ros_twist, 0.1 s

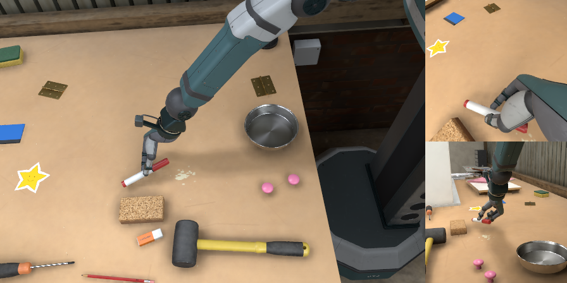R 765 146 41, 34 66 -67, 32 -75 -58, 4, tips 15 33 124, 16 59 126, 7 45 63. Camera 559 661 927, 2 -55 -83, -100 4 -5

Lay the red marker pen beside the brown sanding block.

twist: {linear: {x: 0.024, y: 0.003, z: -0.054}, angular: {x: 0.01, y: 0.11, z: -0.14}}
gripper: {position: 0.000}
thumb: {thumb_x: 0.000, thumb_y: 0.000, thumb_z: 0.000}
index: {index_x: 0.000, index_y: 0.000, index_z: 0.000}
middle: {middle_x: 0.000, middle_y: 0.000, middle_z: 0.000}
